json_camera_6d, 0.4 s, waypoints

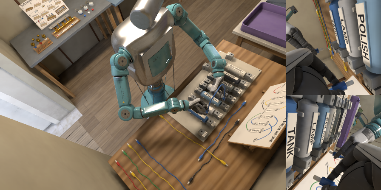R 386 101 1008, 79 61 5, 57 -76 31, 3, tips 16 33 123, 16 58 125, 7 45 63. L 511 22 1046, 60 80 -1, 79 -60 11, 3, tips 16 -34 124, 17 -58 125, 6 -45 63. Base. Camera 1147, -20 -46 -87
{"right": {"position": [0.386, 0.101, 1.008], "rotation": [-0.228, 0.222, 0.948, 0.565, -0.762, 0.315], "gripper": 0.003, "thumb": [0.016, 0.033, 0.123], "index": [0.016, 0.058, 0.125], "middle": [0.007, 0.045, 0.063]}, "left": {"position": [0.511, 0.022, 1.046], "rotation": [-0.081, 0.071, 0.994, 0.794, -0.599, 0.107], "gripper": 0.003, "thumb": [0.016, -0.034, 0.124], "index": [0.017, -0.058, 0.125], "middle": [0.006, -0.045, 0.063]}, "base": [0.000, 0.000, 0.000]}

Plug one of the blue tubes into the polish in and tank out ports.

{"right": {"position": [0.392, 0.108, 1.010], "rotation": [-0.226, 0.225, 0.948, 0.566, -0.762, 0.316], "gripper": 0.000, "thumb": [0.018, 0.049, 0.118], "index": [0.018, 0.043, 0.120], "middle": [0.007, 0.045, 0.062]}, "left": {"position": [0.524, 0.039, 1.052], "rotation": [-0.072, 0.072, 0.995, 0.792, -0.603, 0.101], "gripper": 0.000, "thumb": [0.019, -0.051, 0.118], "index": [0.019, -0.042, 0.119], "middle": [0.006, -0.044, 0.063]}, "base": [0.000, 0.000, 0.000]}
